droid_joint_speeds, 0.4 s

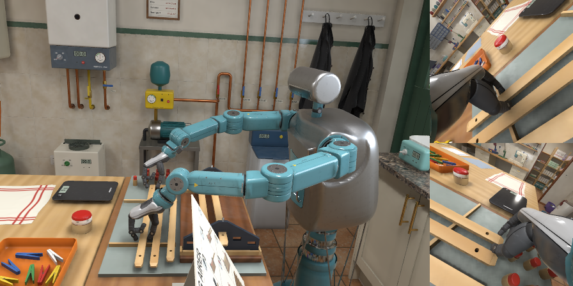R joints 100 4 -102 42 85 -41 51, 734 -10 895, 1 34 -94, 100 0 1, 14, tips 16 27 124, 16 68 125, 6 44 74. L joints 95 36 -84 47 77 -52 13, 732 360 895, 0 0 -100, -100 -1 0, 14, tips 15 -26 124, 16 -68 126, 6 -43 74. Torso joints 230. Base. Camera 626 1317 1516, -10 -95 -31, -99 8 6

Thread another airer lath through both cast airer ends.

[0.00, 0.00, 0.00, 0.00, 0.00, 0.00, 0.00, 0.92, 0.000, 0.010, 0.000, 0.000, -0.012, 0.000, 0.000, 0.000, 0.000, 0.00, 0.00, 0.00, 0.00, 0.00, 0.00, 0.00, 0.93, 0.000, -0.013, 0.001, 0.001, 0.015, 0.002, 0.000, 0.000, 0.000, 0.000, 0.000, 0.000, 0.000]
